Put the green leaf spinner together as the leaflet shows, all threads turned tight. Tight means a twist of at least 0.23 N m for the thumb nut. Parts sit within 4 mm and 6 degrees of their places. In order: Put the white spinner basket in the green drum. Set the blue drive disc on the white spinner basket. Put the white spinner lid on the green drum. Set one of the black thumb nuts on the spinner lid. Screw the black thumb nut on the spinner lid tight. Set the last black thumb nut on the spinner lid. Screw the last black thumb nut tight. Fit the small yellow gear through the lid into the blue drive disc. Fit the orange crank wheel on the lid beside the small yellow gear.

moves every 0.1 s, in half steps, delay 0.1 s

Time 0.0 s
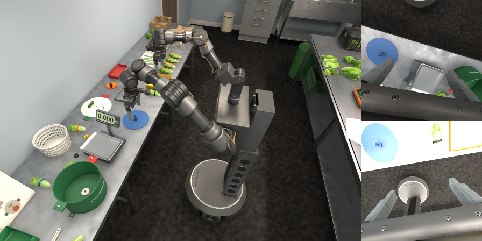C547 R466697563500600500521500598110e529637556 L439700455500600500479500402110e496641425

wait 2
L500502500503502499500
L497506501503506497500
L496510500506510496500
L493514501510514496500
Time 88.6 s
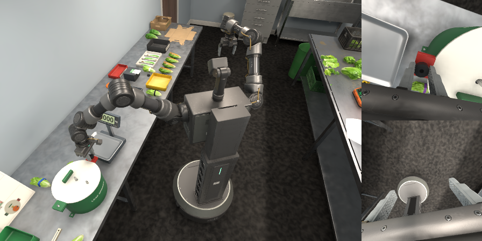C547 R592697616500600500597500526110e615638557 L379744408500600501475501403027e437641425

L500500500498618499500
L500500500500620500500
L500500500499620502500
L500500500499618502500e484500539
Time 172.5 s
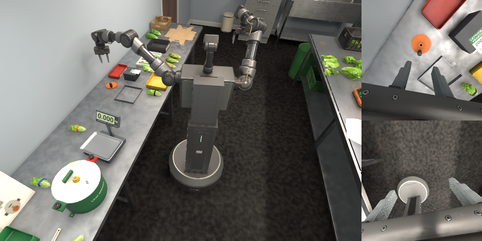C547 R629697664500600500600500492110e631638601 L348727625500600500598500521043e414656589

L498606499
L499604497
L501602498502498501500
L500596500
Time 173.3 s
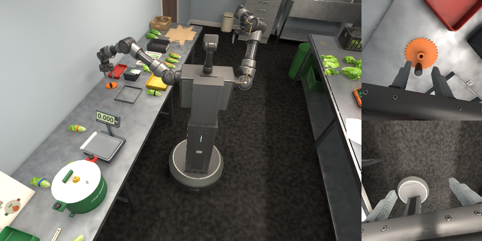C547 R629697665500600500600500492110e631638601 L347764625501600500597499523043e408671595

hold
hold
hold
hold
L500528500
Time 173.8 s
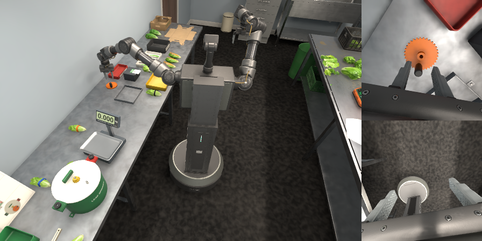C547 R629697664500600500600500492110e631638601 L347764625500600500597500523043e408672595

L500554500
L498564499
L497556501
L500548500
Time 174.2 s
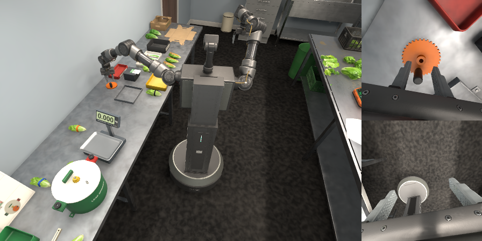C547 R629697664500600500600500492110e631638601 L347773625500600500597500523043e406678596

L503540499
L502524501
L500508500
hold
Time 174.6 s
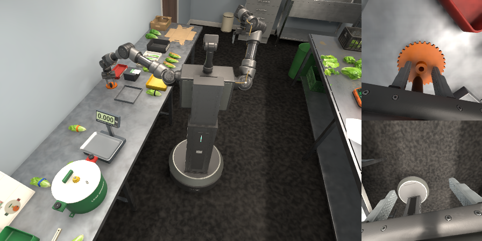C547 R629697664500600500600500492110e631638601 L347782625500600500597500523043e404683597

L500498500500500500460
L500500500500500500460
L500500500500500500460
hold
L500498500500500500472
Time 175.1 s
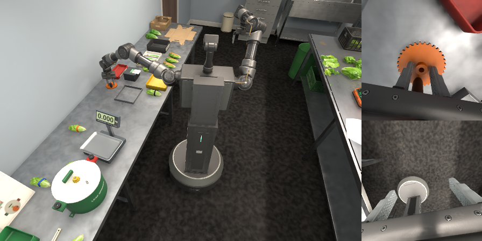C547 R629697664500600500600500492110e631638601 L347782625500600500597500523027e404683597

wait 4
L501500498
hold
hold
hold
L500470500500498500500
L500440500500494500500
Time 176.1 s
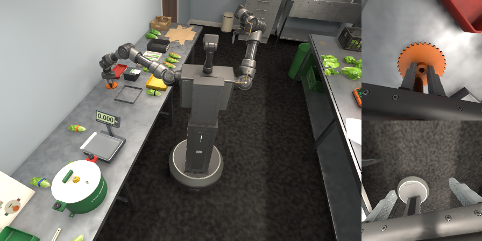C547 R629697664500600500600500492110e631638601 L347782625500600500597500523023e404683597

L503414499500482500500
L503400497500468500500
L503390499500458500500
L501388498500456500500
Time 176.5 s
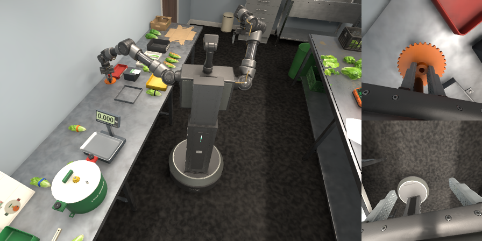C547 R629697664500600500600500492110e631638601 L347766625500600501593500536023e407673594

L500390485498454499500
L496394468498450499500
L494406446500446500500
L492424423500446500500
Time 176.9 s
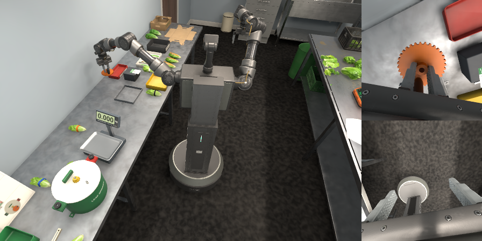C547 R629697665500600500600500492110e631638601 L347743622500600501575500566023e411660588

L491442406498448499500
L490460397498452499500
L488472391498456499500
L489476390500458500500
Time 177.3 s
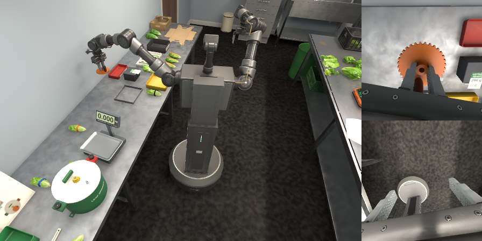C547 R629697664500600500600500492110e631638601 L345730603500600501545499589023e413650576

L489476390500456500500
L489476390498456499500
L490476388498456499500
L489476390497456501500
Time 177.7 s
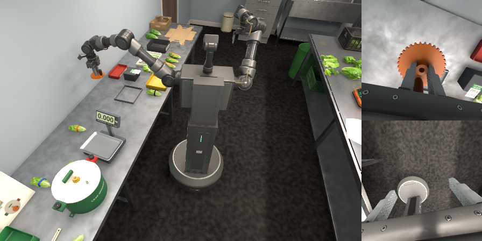C547 R629697664500600500600500492110e631638601 L342725580500600501514499599023e414646562

L489476390497458501500
L489476390498458499500
L489476390500456500500
L489476390500456500500
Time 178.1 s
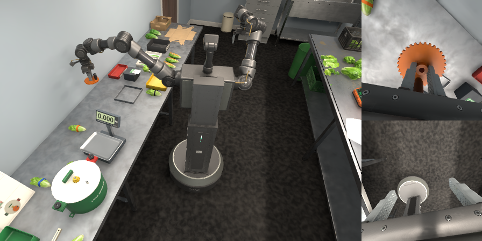C547 R629697664500600500600500492110e631638601 L340720556500600501482499598023e414645551

L489474390498456499500
L489474390498456499500
L488476391498456499500
L490478392500458500500
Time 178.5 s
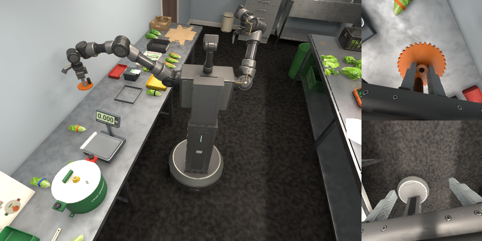C547 R629697664500600500600500492110e631638601 L337714533500600501451499587023e412648542

L488478396499460502500
L491480406497464501500
L493484428498472499500
L495488453498480499500
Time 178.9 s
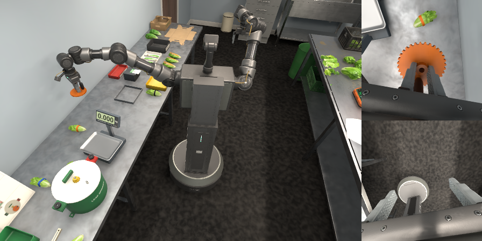C547 R629697664500600500600500492110e631638601 L335710511500600501428499569023e407656534

L498494480498490499500
L500496494
hold
hold
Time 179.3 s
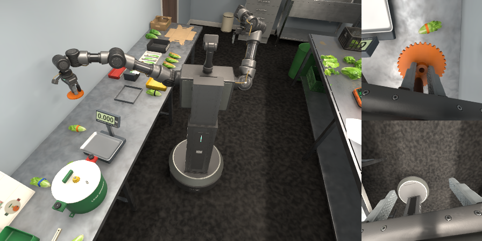C547 R629697664500600500600500492110e631638601 L334708504500600500422500562023e405660532

B500500501
L500500500 B496500508
B490500522
R499498497 L500500494 B483499538
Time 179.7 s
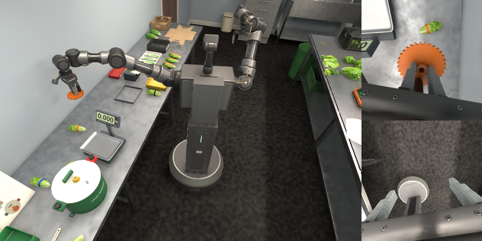C547 R628697665500600500600500493110e630638601 L334708503500600500421500562023e405660530

B476499552
R494496493 L498502488 B471498561
B468498568
L503498497 B467498571
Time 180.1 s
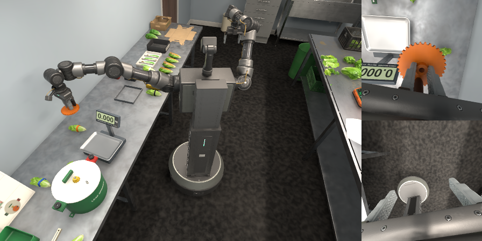C547 R607697665500600500600500507110e619638603 L340709462500600500413500550023e406661500

B467498569
B470498564
B473498558
R502500501 B479499545
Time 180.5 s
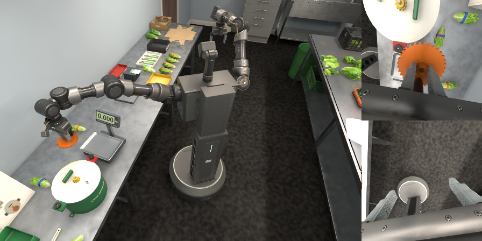C547 R577697660500600500596500528110e601638602 L360709405500600500405500530023e416660456

R502502505 L500498506 B484499532
L499496508 B491500517
R504504506 L499496508
R504504506
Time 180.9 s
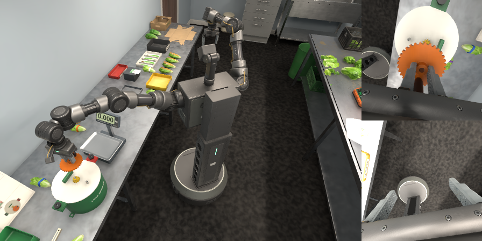C547 R563697655500600500592500538110e594638600 L374709379500600501402500520023e424660436

L500498506
hold
hold
hold
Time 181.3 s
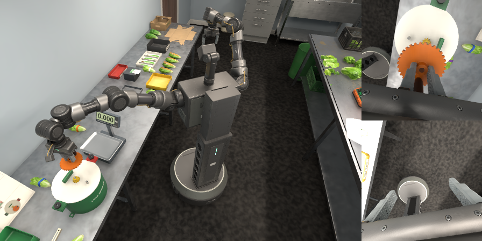C547 R564697656500600500592500538110e594638600 L373708380500600500402500520023e424660436

hold
hold
hold
hold
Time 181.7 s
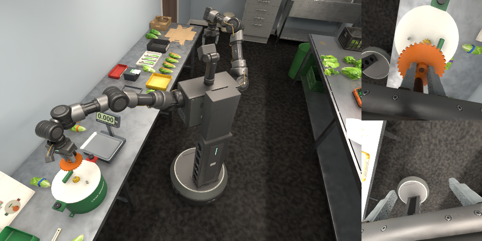C547 R564697656500600500592500538110e594638600 L373709380500600500402500520023e424660436

L520514482
L540530465
L550552458
L548572461
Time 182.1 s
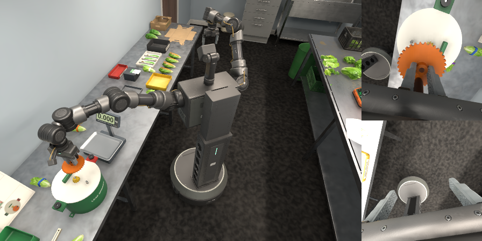C547 R564697656500600500592500538110e594638600 L377712376500600500402500520023e427659434

L535586471
L520586482
L507574492498498499500
L503554499
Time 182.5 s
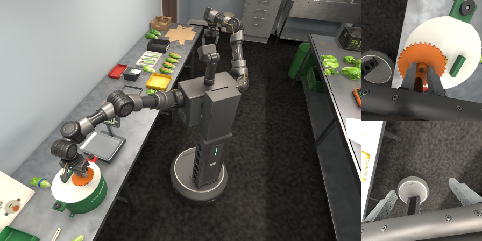C547 R564697656500600500592500538110e594638600 L385729370500600500402500520023e432661427

L502526501500500500500
hold
hold
L499498502
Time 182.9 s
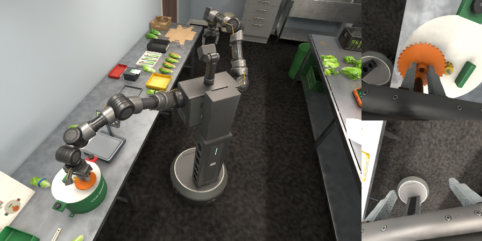C547 R564697656500600500592500538110e594638600 L385736370500600500402500519023e433663426

hold
hold
L500502500
L500506500
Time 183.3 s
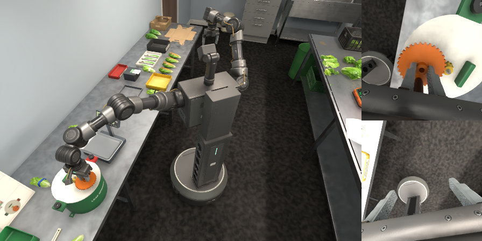C547 R564697656500600500592500538110e594638600 L385736370500600500402500519023e433663426

L500510500
L502510501
L502510501
L500510500
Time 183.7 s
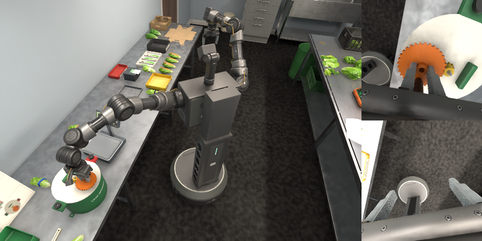C547 R564697656500600500592500538110e594638600 L385738370500600500402500520023e433664425

L500510500
L500510500
L500512500
L502512501
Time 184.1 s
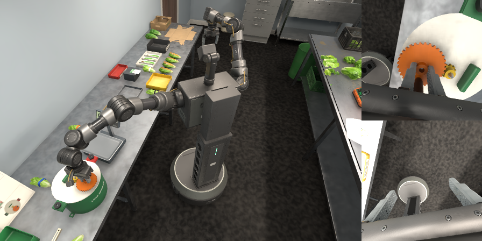C547 R564697656500600500592500538110e594638600 L385740370500600500402500519023e433665424

L502510501
L500508500
L500510500
L500508500
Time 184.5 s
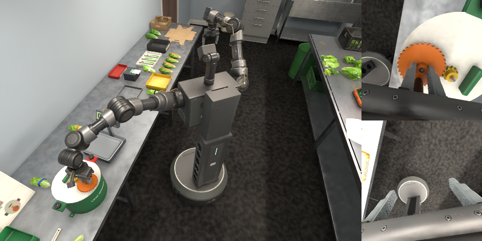C547 R564697656500600500592500538110e594638600 L385743370500600500402500519023e433665424

hold
hold
L500500500
hold
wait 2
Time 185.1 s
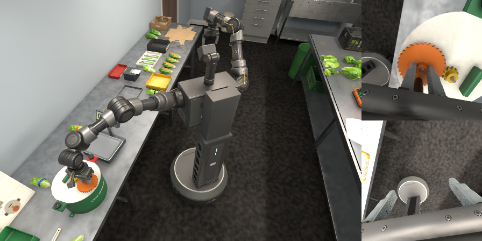C547 R564697656500600500592500538110e594638600 L385743370500600500402500519023e433666424

hold
hold
hold
hold
L500500500500500500517
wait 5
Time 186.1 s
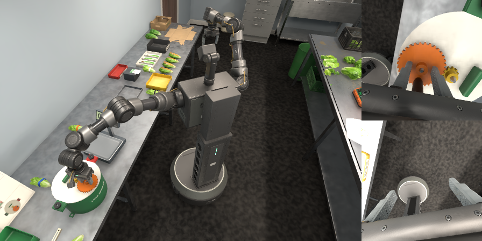C547 R564697656500600500592500538110e594638600 L385743370500600500402500519040e433666424

L500496500
L502470501
L502434501
L503402499
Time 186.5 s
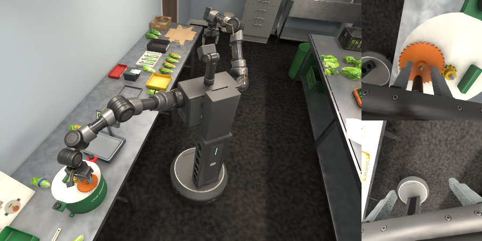C547 R564697656500600500592500538110e594638600 L385739370500600500402500519040e433665424

L502386501
L500396500
L500422500
L500458500
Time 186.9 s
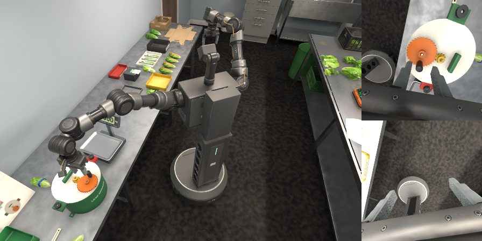C547 R564697656500600500592500538110e594638600 L385717370500600500402500520040e432659429

L500486500
hold
L501500498
hold
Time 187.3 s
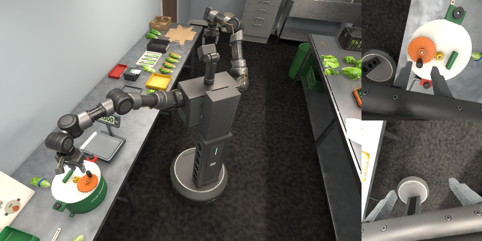C547 R564697656500600500592500538110e594638600 L385714370500600500402500520040e431659430

hold
hold
hold
hold
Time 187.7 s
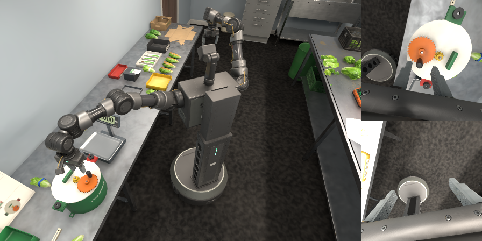C547 R564697656500600500592500538110e594638600 L385714370500600500402500519040e431659430

hold
hold
hold
hold
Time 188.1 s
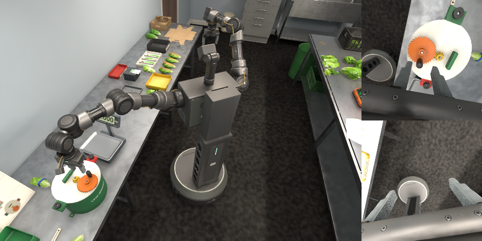C547 R564697656500600500592500538110e594638600 L385714370500600500402500519040e431659430

done
